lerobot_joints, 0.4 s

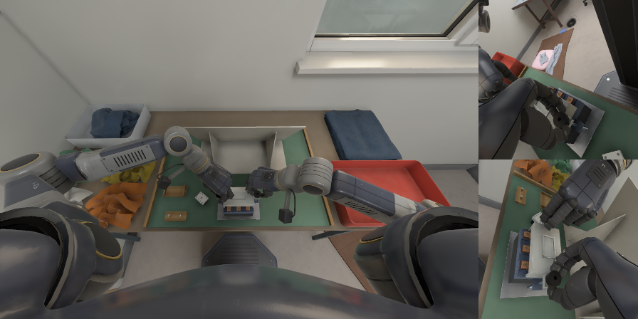R joints 67 56 -109 132 49 -64 5, 295 -65 939, 0 -1 -100, 44 90 -1, 18, tips 14 29 124, 24 64 125, 6 60 124, -9 40 60, -20 39 54. L joints 49 71 -101 113 101 -68 -62, 290 69 940, 0 1 -100, 51 86 0, 19, tips 15 -29 124, 23 -63 125, 6 -64 125, -9 -40 58, -21 -40 54. Torso joints 625. Base. Head 0 58. Camera 102 0 1472, 53 0 -85, 0 -100 0
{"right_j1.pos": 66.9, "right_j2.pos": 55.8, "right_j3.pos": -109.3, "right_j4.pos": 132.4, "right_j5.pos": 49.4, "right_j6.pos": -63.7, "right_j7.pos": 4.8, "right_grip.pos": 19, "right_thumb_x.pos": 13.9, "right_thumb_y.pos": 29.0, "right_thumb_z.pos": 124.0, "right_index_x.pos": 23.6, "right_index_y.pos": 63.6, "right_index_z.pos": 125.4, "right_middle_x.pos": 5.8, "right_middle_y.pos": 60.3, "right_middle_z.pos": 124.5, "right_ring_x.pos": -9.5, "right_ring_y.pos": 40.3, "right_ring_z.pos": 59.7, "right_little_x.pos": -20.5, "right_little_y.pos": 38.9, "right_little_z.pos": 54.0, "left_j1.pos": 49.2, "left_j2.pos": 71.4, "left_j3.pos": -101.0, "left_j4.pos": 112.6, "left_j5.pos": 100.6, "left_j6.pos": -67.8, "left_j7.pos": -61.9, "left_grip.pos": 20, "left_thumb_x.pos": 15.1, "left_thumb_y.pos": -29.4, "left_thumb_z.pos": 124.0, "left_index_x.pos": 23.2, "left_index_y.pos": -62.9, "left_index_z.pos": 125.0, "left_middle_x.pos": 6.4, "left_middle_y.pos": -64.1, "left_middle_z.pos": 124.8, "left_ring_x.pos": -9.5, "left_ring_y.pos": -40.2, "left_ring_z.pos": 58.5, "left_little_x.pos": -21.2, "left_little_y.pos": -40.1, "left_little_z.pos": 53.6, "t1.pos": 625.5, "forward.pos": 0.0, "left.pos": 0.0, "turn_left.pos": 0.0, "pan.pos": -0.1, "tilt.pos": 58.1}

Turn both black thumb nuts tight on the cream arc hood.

{"right_j1.pos": 66.2, "right_j2.pos": 37.3, "right_j3.pos": -119.8, "right_j4.pos": 138.7, "right_j5.pos": 8.5, "right_j6.pos": -87.1, "right_j7.pos": 42.4, "right_grip.pos": 20, "right_thumb_x.pos": 14.3, "right_thumb_y.pos": 27.8, "right_thumb_z.pos": 124.1, "right_index_x.pos": 23.6, "right_index_y.pos": 65.4, "right_index_z.pos": 125.3, "right_middle_x.pos": 5.8, "right_middle_y.pos": 62.3, "right_middle_z.pos": 124.7, "right_ring_x.pos": -9.4, "right_ring_y.pos": 40.2, "right_ring_z.pos": 59.8, "right_little_x.pos": -20.8, "right_little_y.pos": 38.9, "right_little_z.pos": 54.2, "left_j1.pos": 34.0, "left_j2.pos": 73.2, "left_j3.pos": -97.6, "left_j4.pos": 101.1, "left_j5.pos": 108.8, "left_j6.pos": -85.1, "left_j7.pos": -90.0, "left_grip.pos": 21, "left_thumb_x.pos": 15.5, "left_thumb_y.pos": -28.1, "left_thumb_z.pos": 124.1, "left_index_x.pos": 23.3, "left_index_y.pos": -64.9, "left_index_z.pos": 124.9, "left_middle_x.pos": 6.4, "left_middle_y.pos": -65.9, "left_middle_z.pos": 124.8, "left_ring_x.pos": -9.4, "left_ring_y.pos": -40.3, "left_ring_z.pos": 59.1, "left_little_x.pos": -21.3, "left_little_y.pos": -40.4, "left_little_z.pos": 54.1, "t1.pos": 625.9, "forward.pos": -0.1, "left.pos": 0.0, "turn_left.pos": 0.0, "pan.pos": -0.1, "tilt.pos": 58.1}
